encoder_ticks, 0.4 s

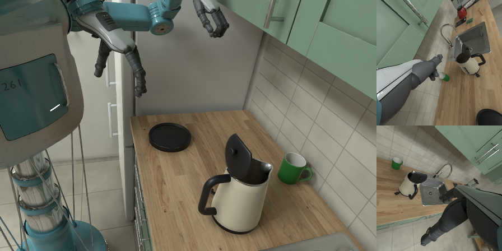R joints 112 10 -79 104 -104 101 -90, 409 23 447, 0 0 -100, 100 0 0, 96, tips 15 -12 123, 21 106 124, 4 106 125. L joints 74 59 -24 110 70 -112 27, 431 370 476, 1 5 -100, -100 5 0, 0, tips 65 -96 79, 23 -80 105, 5 -84 111. Torso joints 487. Camera 767 -378 713, -34 75 -57, 87 48 11
3322,2167,1149,3226,861,3198,1024,96,15,-12,123,21,106,124,4,106,125,2888,2725,1777,3297,2845,777,2360,0,65,-96,79,23,-80,105,5,-84,111,487

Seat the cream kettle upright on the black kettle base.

3322,2168,1149,3225,861,3198,1023,96,15,-12,123,21,106,124,4,106,125,2978,2652,1562,3270,2781,903,2277,0,65,-96,79,23,-80,105,5,-85,111,486
